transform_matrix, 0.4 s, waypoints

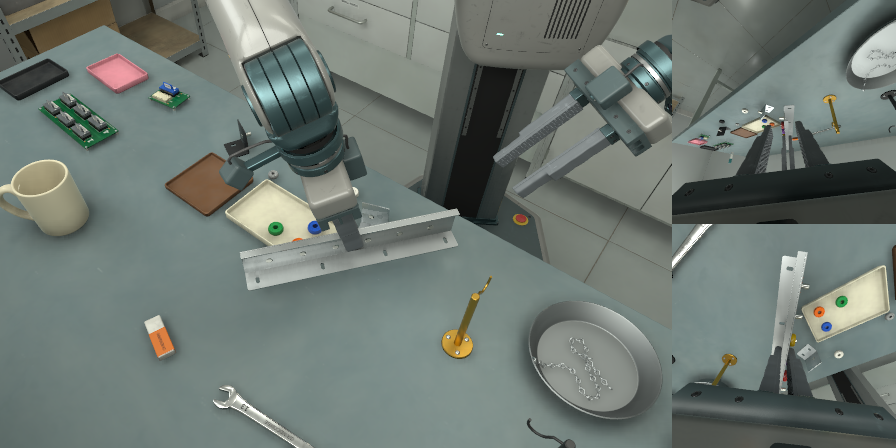R 604 -304 99, -14 23 -96, -94 -34 5, 11. L 527 -95 161, 20 -68 -71, 91 40 -12, 43. Camera 1026 -280 617, -65 -7 -76, -10 99 0
right matrix: 0.320 -0.938 -0.136 0.604 -0.910 -0.344 0.230 -0.304 -0.262 0.050 -0.964 0.099; gripper: 0.011
left matrix: -0.368 0.907 0.202 0.527 0.618 0.401 -0.676 -0.095 -0.695 -0.124 -0.709 0.161; gripper: 0.043

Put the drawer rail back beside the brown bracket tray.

right matrix: -0.196 -0.964 -0.178 0.590 -0.937 0.131 0.324 -0.439 -0.289 0.230 -0.929 0.121; gripper: 0.006
left matrix: -0.368 0.907 0.203 0.527 0.618 0.402 -0.675 -0.096 -0.694 -0.123 -0.709 0.161
